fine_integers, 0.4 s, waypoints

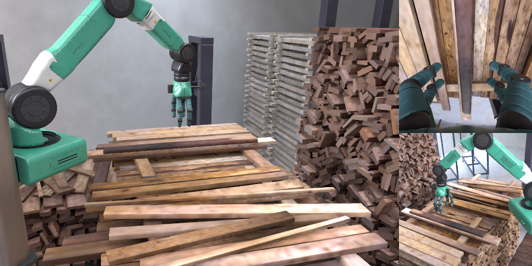R 560 -178 187, 4 5 -100, -70 -71 -6, 90, tips 18 -53 147, 18 53 147, -18 53 147, -18 -53 147. Camera -522 -881 542, 83 47 -31, 50 -86 2
56003,-17769,18655,-28502,11768,-326,8966,1846,-5293,14657,1842,5273,14657,-1842,5268,14659,-1842,-5340,14653

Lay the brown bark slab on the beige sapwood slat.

55328,-17506,20893,-28500,11768,-314,9020,1846,-5277,14649,1842,5263,14638,-1842,5318,14649,-1842,-5356,14674
